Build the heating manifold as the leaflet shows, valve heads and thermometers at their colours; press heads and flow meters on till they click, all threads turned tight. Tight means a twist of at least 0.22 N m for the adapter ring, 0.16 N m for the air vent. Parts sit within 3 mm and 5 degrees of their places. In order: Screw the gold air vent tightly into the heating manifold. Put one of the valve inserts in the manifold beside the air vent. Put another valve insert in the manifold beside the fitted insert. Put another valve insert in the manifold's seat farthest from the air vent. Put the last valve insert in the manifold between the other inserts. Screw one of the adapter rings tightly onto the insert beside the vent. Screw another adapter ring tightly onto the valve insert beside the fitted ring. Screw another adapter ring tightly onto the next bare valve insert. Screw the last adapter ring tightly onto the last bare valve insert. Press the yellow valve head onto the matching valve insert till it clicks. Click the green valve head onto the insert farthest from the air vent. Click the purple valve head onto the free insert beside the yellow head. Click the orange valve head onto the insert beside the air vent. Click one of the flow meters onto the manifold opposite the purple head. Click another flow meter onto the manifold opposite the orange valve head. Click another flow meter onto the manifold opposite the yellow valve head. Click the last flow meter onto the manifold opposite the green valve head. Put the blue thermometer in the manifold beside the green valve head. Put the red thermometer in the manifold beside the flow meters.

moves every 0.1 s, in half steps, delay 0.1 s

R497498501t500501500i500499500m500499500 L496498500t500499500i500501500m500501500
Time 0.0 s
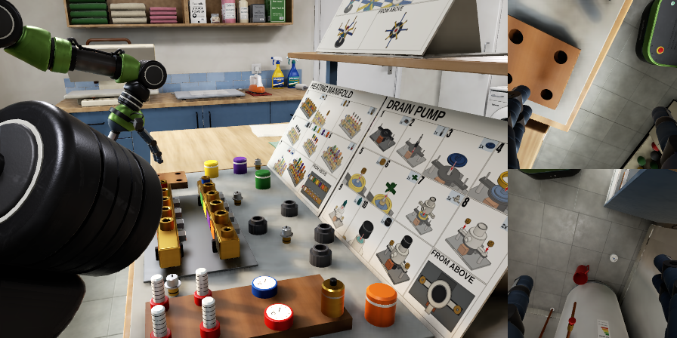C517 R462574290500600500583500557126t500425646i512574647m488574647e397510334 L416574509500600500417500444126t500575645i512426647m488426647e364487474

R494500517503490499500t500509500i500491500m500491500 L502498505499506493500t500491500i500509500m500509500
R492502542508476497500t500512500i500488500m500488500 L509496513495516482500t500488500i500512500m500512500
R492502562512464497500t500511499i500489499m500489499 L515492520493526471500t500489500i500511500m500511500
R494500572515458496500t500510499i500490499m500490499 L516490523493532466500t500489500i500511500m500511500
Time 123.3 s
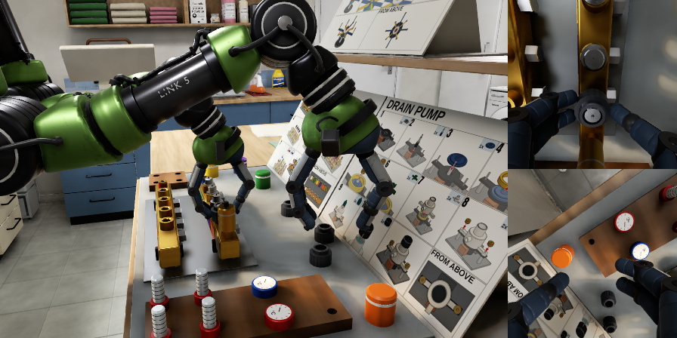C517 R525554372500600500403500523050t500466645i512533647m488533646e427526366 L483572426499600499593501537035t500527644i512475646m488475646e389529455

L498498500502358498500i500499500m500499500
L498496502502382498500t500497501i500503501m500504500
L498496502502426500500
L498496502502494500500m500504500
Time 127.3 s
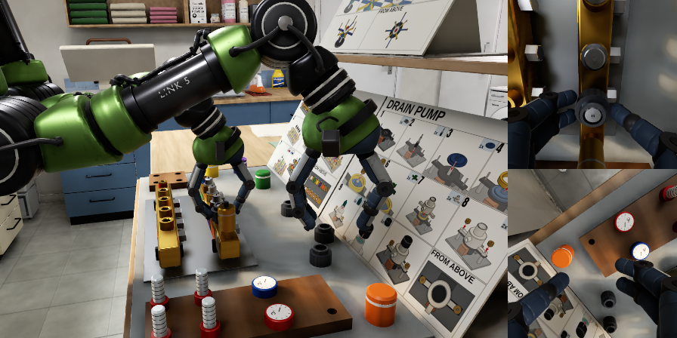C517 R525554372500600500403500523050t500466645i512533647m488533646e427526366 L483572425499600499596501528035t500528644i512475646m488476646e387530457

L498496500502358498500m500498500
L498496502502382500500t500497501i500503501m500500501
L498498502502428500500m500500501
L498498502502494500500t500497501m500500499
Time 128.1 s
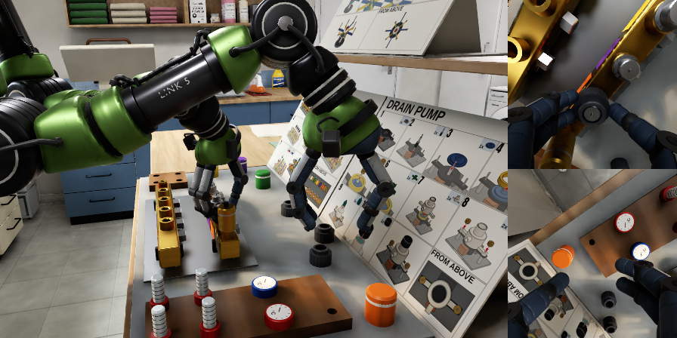C517 R525554372500600500403500523050t500466645i512533647m488533646e427526366 L483572425499600500582501557029t500524645i512478646m488478646e392528453

L500498498500642498500t500479492
L500500498498618496500t500489497i500507498m500507498
L500500502500574496500t500501500i500501500m500497500
L498500506500508498500t500503501i500501500m500495501
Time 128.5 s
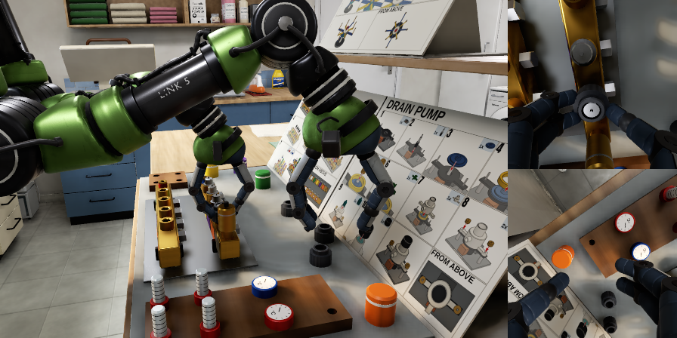C517 R525554371500600500403500523050t500466645i512533647m488533646e427526366 L483572424500600500600500496027t500523644i512475647m488482645e387530457

L497500508498440500500t500504500i500501499m500494500
L497500508498392500500t500503500i500501499m500496500
L498500504500366500500
L498498502500360498500
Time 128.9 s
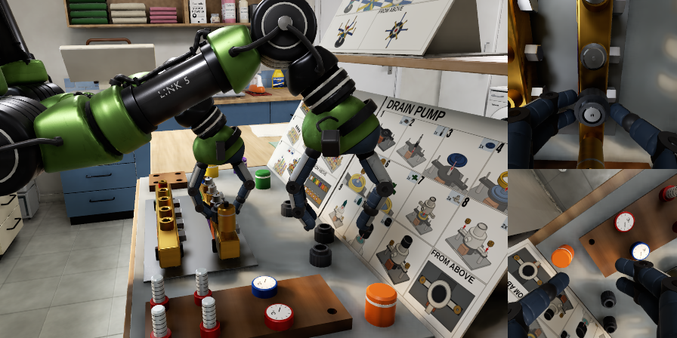C517 R525554372500600500403500523050t500466645i512533647m488533646e427526366 L483572426499600499593501537035t500527645i512475646m488475646e389529455

L498496500502358498500i500498500m500499500
L498496502502382498500t500497501i500504501m500503501
L498496502502426500500
L498498502502494500500t500496501i500505500
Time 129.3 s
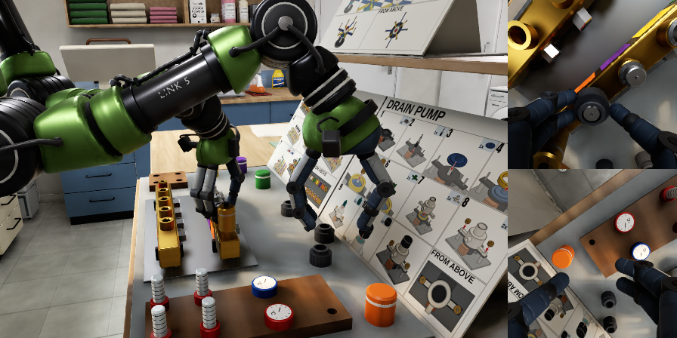C517 R525554371500600500403500523050t500466645i512533647m488533646e427526366 L483572425501600499547500588032t500526646i512477647m488476646e397525450

L498500502502560502500t500501500i500500499m500505500
L498500500500610500500t500495498i500505498m500503499
L498500502500634500500t500486495i500512496m500508497
L498498502500642498500t500478492i500519494m500514495
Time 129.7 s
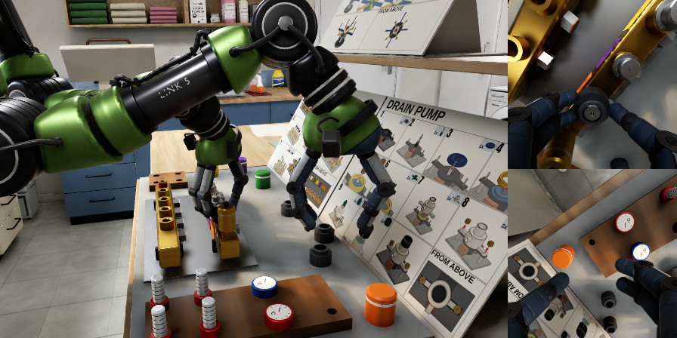C517 R525554371500600500403500523050t500466645i512533647m488533646e427526366 L483572425499600500582501557029t500525645i512478646m488478646e392528453

L498498500500642498500t500477491i500518494m500516494
L500498500500618496500t500488497i500509498m500508498
L500500502500572496500t500501500i500499500m500498501
L498500506498508498500t500503500i500500499m500495501
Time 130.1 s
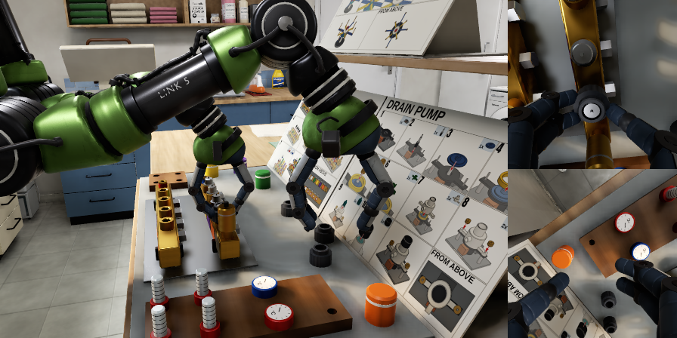C517 R525554371500600500403500523050t500466645i512533647m488533646e427526366 L483572424499600500600501496027t500523644i512475647m488481645e387530457

L497500508498442500500t500505500i500500499m500494501
L497500508498394500500
L498500504500368500500m500497500
L500498502502358498500i500498500m500497500
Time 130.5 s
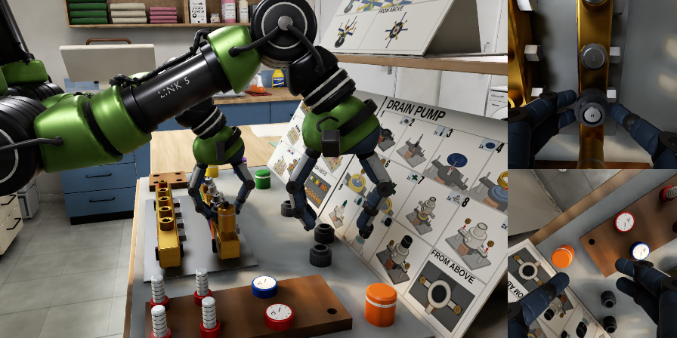C517 R525554372500600500403500523050t500466645i512533647m488533646e427526366 L483572425499600499596501527035t500528645i512475646m488476646e387530457

L498496500502356498500
L498496500502382498500t500497501i500504500m500504500
L498496502502428500500i500504500
L498498502502494500500t500496500i500504500
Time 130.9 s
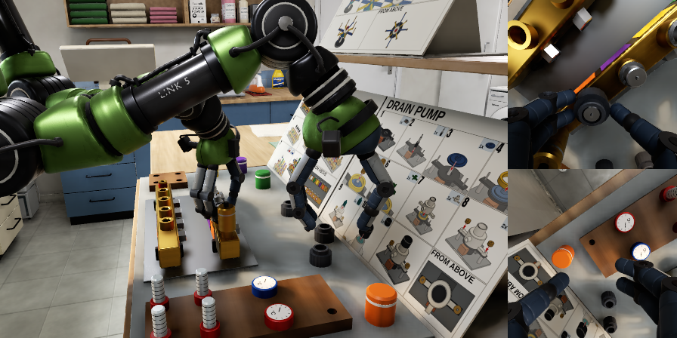C517 R525554371500600500403500523050t500466645i512533647m488533646e427526366 L483572425501600499551500586034t500527645i512475646m488475646e396526450

L498498502502560500500t500501500i500501500m500504500
L498498500500608500500t500496499i500503499m500503499
L496498502500634500500t500487496i500510497m500508497
L498498502500642500500t500479492i500516495m500514495
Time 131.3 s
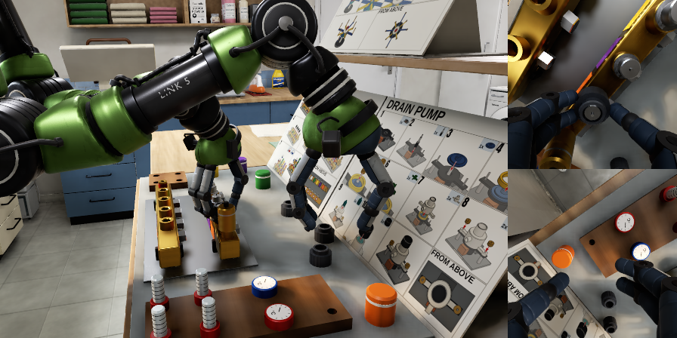C517 R525554371500600500403500523050t500466645i512533647m488533646e427526366 L483572425499600500582501557030t500525645i512478646m488478646e392528453

L498498502500644498500t500478492i500516495m500516495
L500498498498618496500t500489496i500507498m500507498
L500500502500574496500t500501501i500499500m500498501
L498500506500508498500t500504501i500500499m500495501
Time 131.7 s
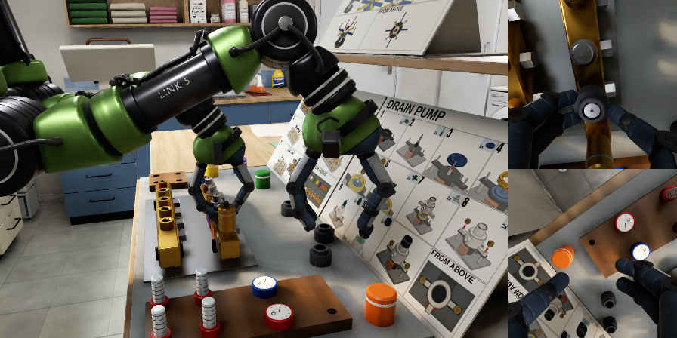C517 R525554371500600500403500523050t500466645i512533647m488533646e427526366 L483572424500600500600500492028t500523644i512475646m488481645e386530458

L497500508500442500500t500505501i500500499m500494501
L497502508498392500500
L500500504500368498500
L500498502500360498500
